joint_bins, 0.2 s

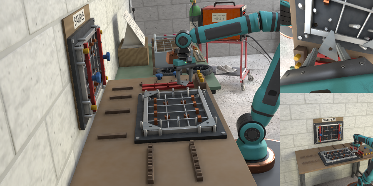R joints 3 -25 125 0 79 56, 401 -21 79, 1 -1 -100, 86 52 0, 61. Camera 380 1728 663, 14 -93 -34, -99 -12 -8

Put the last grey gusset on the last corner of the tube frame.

117 117 134 128 132 112 117
